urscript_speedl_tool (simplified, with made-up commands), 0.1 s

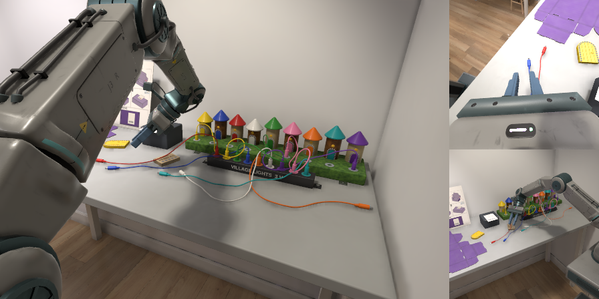R -255 279 714, -72 68 -14, -20 0 98, 22. Base. Camera 1228, 1 38 92, 100 -3 0

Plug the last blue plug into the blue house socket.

speedl(in_tool([-0.052, 0.022, 0.157, -0.04, 0.08, 0.01]), a=5)
rq_move(204)
set_base([0.000, 0.000, 0.00])
